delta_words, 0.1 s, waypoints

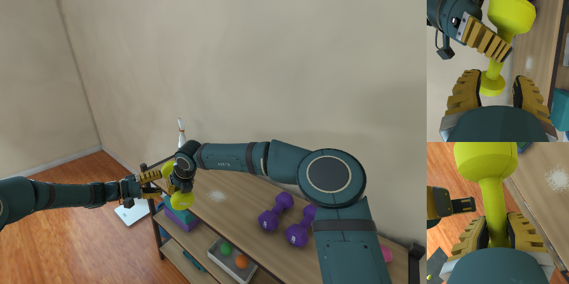R -124 461 526, -31 89 33, 89 15 43, 28. L -197 452 541, 90 11 43, -12 99 -2, 53. Camera 676, 0 47 88, 100 0 0

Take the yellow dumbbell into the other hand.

R right 1 up 4 tipaway 0 close 24 L right 43 down 1 away 19 tipaway 6 cw 1 tipleft 3 close 1
